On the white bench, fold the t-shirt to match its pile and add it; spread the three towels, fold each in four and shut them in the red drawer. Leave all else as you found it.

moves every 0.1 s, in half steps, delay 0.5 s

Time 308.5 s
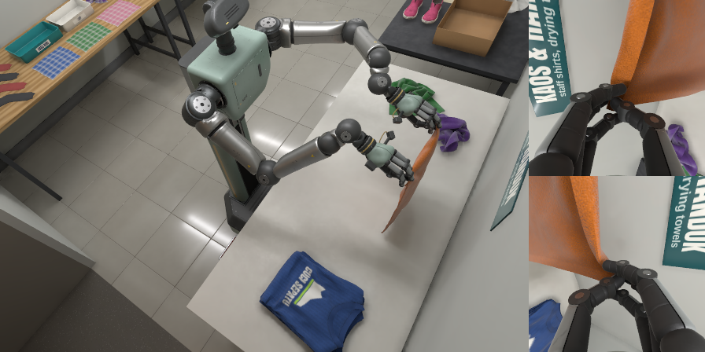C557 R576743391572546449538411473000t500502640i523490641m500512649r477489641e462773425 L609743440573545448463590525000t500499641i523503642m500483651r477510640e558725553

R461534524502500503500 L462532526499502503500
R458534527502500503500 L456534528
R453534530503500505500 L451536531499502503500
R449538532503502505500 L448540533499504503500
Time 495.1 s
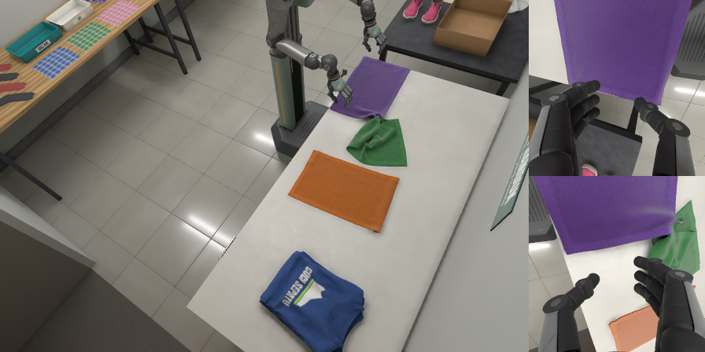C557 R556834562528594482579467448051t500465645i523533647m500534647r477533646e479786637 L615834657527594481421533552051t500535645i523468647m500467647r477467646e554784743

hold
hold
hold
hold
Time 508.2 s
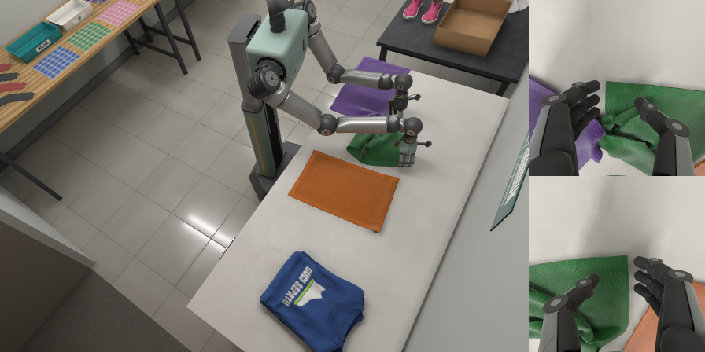C557 R616856482503600502488502401051t500465645i523533647m500534647r477533646e527803504 L622856547503600497500497400051t500535645i523468647m500467647r477467646e547819599

hold
hold
hold
hold
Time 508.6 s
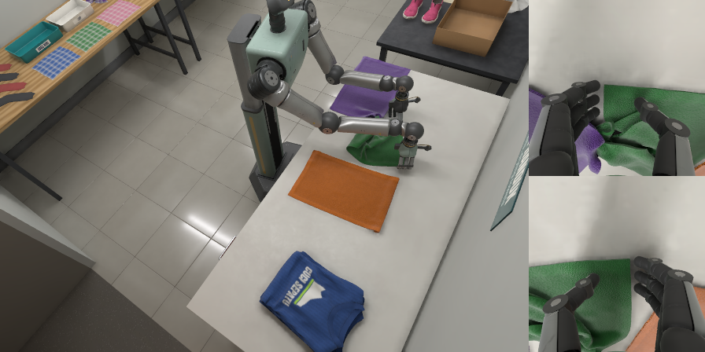C557 R616859482501600505488505401051t500465645i523533647m500534647r477533646e528801504 L622859547500600495500495400051t500535645i523468647m500467647r477467646e546820598

R498500501 L498500501
R496502502
R496504502 L498502501
R496504502
R498504501 L498500501
R498504501 L498500501
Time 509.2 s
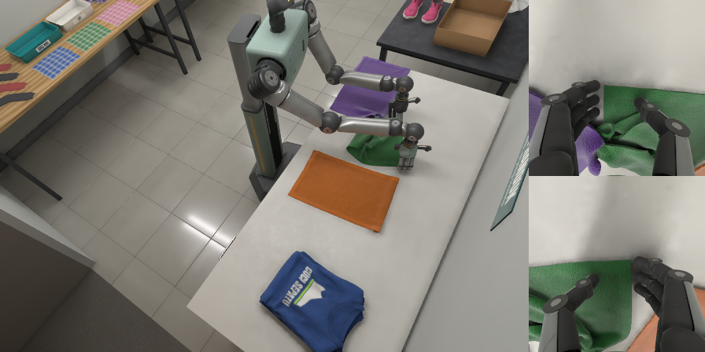C557 R616860482501600505488505401051t500465645i523533647m500534647r477533646e528801504 L622860547500600495500495400051t500535645i523468647m500467647r477467646e546820598

R496504502 L498502501
hold
R496504502
hold
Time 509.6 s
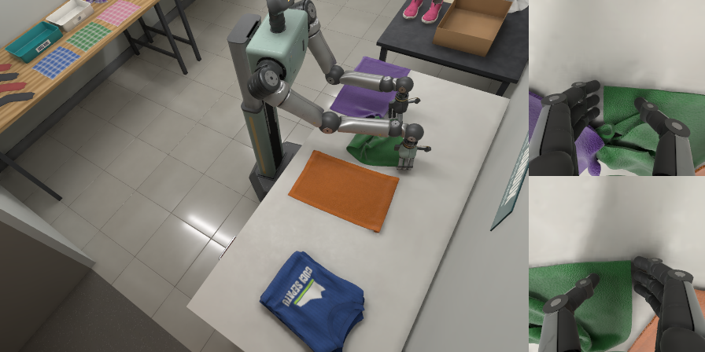C557 R616861482501600505488505401051t500465645i523533647m500534647r477533646e528802504 L622860547500600495500495400051t500535645i523468647m500467647r477467646e546820598

hold
R497504503t500503500i500497500m500497500r500497500 Lt500496500i500504500m500504500r500503500
R498504505t500505500i500495500m500495500r500495500 L498500496t500494500i500505500m500505500r500505500
R497504508 L500500494i500505500m500505500
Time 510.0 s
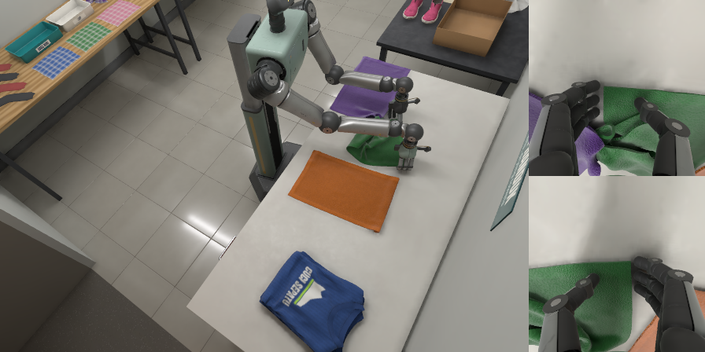C557 R616861482501600504488505401051t500465645i523533647m500533647r477533646e528802504 L622861547500600495500495400051t500535645i523468647m500467647r477467646e546820598

R498504510t500505500i500495500m500495500r500495500 L500500494t500494500i500505500m500505500r500505500
R498504510t500505500i500495500m500495500r500495500 L498500494t500494500i500505500m500505500r500505500
R498504510t500505500i500495500m500495500 L498500494t500494500i500505500m500505500r500505500
R496504510t500505500i500495500m500495500r500496500 L498502494t500494500i500505500m500505500r500505500
R496504510t500505500i500495500m500495500r500496500 L498502494t500494500i500505500m500505500r500505500
R498504510t500505500i500495500m500495500r500496500 L498502494t500494500i500505500m500505500r500505500
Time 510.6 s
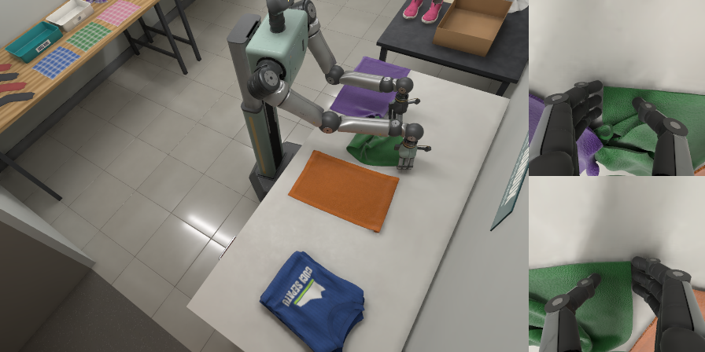C557 R616861483501600504488504401044t500468645i523529647m500530646r477530646e528802504 L622861546500600495500495400042t500531645i523472647m500471647r477471646e546819597

R497504508t500505500i500495500m500496500r500496500 L498502494t500494500i500505500m500505500r500505500
R497504508t500505500i500495500m500496500r500496500 L498502494t500494500i500505500m500505500r500505500
R498504510t500504500i500495500m500496500r500496500 L498502494t500494500i500505500m500505500r500505500
R498504510t500504500i500495500m500496500r500496500 L498504494t500494500i500505500m500506500r500505500
